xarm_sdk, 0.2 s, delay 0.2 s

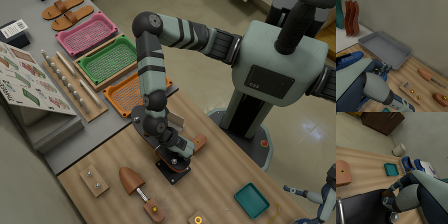R 453 -169 188, 2 -1 -100, -11 99 -1, 4, tips 13 28 104, 13 53 106, 5 37 53, -9 36 47. L 530 156 355, 24 -75 -61, -78 -53 33, 81, tips 13 10 103, 18 -89 104, 3 -89 105, -11 -90 102. Base. Camera 775 -75 1093, -43 -21 -88, -43 90 0
right.set_servo_cartesian([453.5, -168.8, 187.8, -179.4, 0.9, -173.6])
right.set_gripper_position(45)
right.move_thumb(12.7, 28.1, 103.9)
right.move_index(12.7, 52.5, 105.6)
right.move_middle(5.5, 37.3, 53.2)
right.move_ring(-8.7, 35.9, 47.1)
left.set_servo_cartesian([529.8, 155.8, 355.1, 151.5, -45.8, -34.9])
left.set_gripper_position(850)
left.move_thumb(12.6, 10.3, 103.3)
left.move_index(17.8, -89.0, 104.3)
left.move_middle(3.4, -89.5, 105.3)
left.move_ring(-10.6, -90.1, 102.1)
base.move(0.0, 0.0, 0.0)

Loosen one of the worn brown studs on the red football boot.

right.set_servo_cartesian([452.0, -167.7, 187.0, -179.3, 0.0, -121.9])
right.set_gripper_position(0)
right.move_thumb(13.8, 38.6, 100.4)
right.move_index(15.7, 36.4, 99.5)
right.move_middle(5.5, 38.3, 52.2)
right.move_ring(-8.7, 36.0, 46.9)
left.set_servo_cartesian([529.5, 156.1, 355.1, 151.4, -45.8, -34.9])
